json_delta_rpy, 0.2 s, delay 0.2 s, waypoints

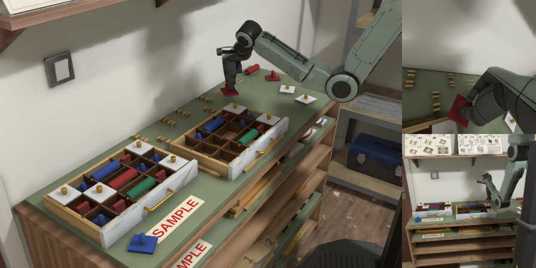R 612 -199 145, 1 -1 -100, 44 -90 1, 0, tips 19 41 148, 22 68 150, 8 52 78, -13 50 69. Base. Camera 392 1222 777, 20 -84 -51, -97 -23 -1

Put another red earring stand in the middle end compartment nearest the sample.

{"arm": {"position": {"x": 6.0, "y": 98.9, "z": 2.8}, "rotation": {"roll": 0.2, "pitch": 0.4, "yaw": 10.8}, "thumb": {"thumb_x": 1.5, "thumb_y": 6.8, "thumb_z": -1.9}, "index": {"index_x": 1.1, "index_y": -7.3, "index_z": -2.2}, "middle": {"middle_x": 0.0, "middle_y": 1.6, "middle_z": -2.5}, "ring": {"ring_x": -1.0, "ring_y": 2.3, "ring_z": -1.7}}, "base": {"forward": 0.1, "left": 0.0, "turn_left": 0.0}}
